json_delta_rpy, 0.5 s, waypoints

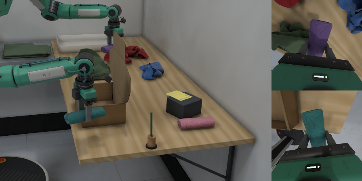R 624 -209 870, -4 3 -100, 72 -69 -5, 57. L 478 579 907, -1 0 -100, 88 -48 -1, 57. Base. Camera 1151 -1442 1523, -24 89 -38, 96 27 2

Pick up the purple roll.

{"right": {"position": {"x": -11.6, "y": 108.6, "z": 35.4}, "rotation": {"roll": -0.6, "pitch": -1.0, "yaw": 34.5}, "grip": 0.38}, "left": {"position": {"x": 0.2, "y": 0.3, "z": -0.2}, "rotation": {"roll": 0.1, "pitch": -0.1, "yaw": 0.0}, "grip": 0.38}, "base": {"forward": -0.5, "left": 0.1, "turn_left": 0.0}}
